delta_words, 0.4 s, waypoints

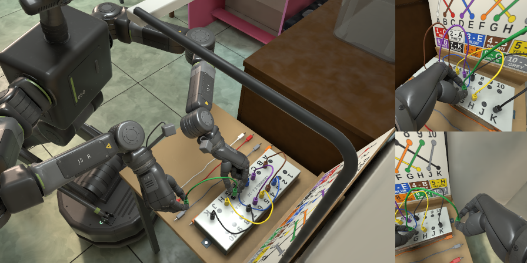R -34 732 351, 51 85 9, 16 0 -99, 1, tips 16 35 124, 16 58 126, 6 45 63, -10 43 56, -22 41 51. L 106 811 430, 1 85 -52, -100 0 -2, 1, tips 15 -35 125, 16 -58 126, 7 -45 63, -10 -43 56, -22 -42 51. Base. Camera 900, 0 79 62, 100 0 0

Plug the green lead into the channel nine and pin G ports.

R close 1t501509497i502490497m500500501r500500500l500500500 L left 2 down 6 close 1t501491498i501509497m500500501r500500500l500500500 B500500500
